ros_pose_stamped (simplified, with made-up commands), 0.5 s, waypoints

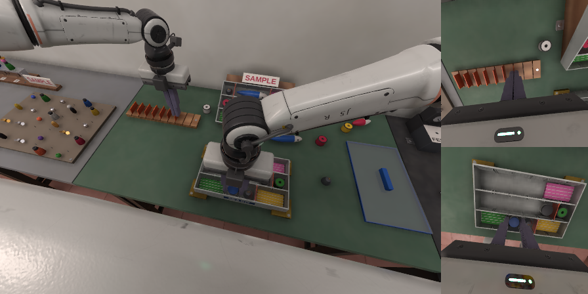R 308 18 32, 0 0 -100, 0 -100 0, 31. L 530 261 41, 0 0 -100, 1 -100 0, 1. Base. Camera 139 15 483, 54 12 -84, 22 -98 0
right_pose: {position: {x: 0.3083, y: 0.0176, z: 0.0323}, orientation: {x: 1.000, y: -0.002, z: 0.000, w: 0.002}}
right_gripper: {position: 0.0311}
left_pose: {position: {x: 0.5305, y: 0.2608, z: 0.0413}, orientation: {x: -1.000, y: -0.003, z: -0.001, w: 0.000}}
left_gripper: {position: 0.0005}
base: {forward: 0.0000, left: 0.0000, turn_left: 0.000}

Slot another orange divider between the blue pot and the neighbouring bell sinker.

right_pose: {position: {x: 0.3092, y: 0.0147, z: 0.0543}, orientation: {x: 1.000, y: -0.010, z: 0.001, w: 0.002}}
left_pose: {position: {x: 0.5189, y: 0.2463, z: 0.0792}, orientation: {x: -1.000, y: -0.003, z: -0.001, w: 0.000}}
left_gripper: {position: 0.0004}
